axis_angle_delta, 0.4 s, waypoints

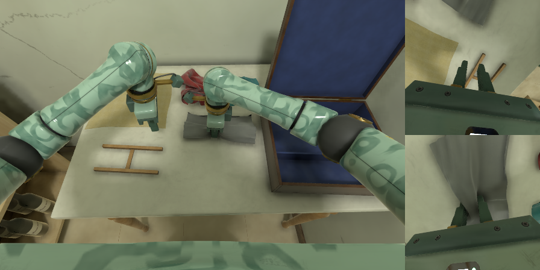R 494 -41 15, -1 0 -100, 100 -9 -1, 22. L 463 141 101, 0 0 -100, -99 -16 0, 22. Base. Head 0 58. Camera 133 0 566, 53 0 -85, 0 -100 0

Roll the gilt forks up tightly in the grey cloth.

right position: 0.0 0.0 -0.1; rotation: 0.28 -0.50 0.82 0.1; gripper: 2.0
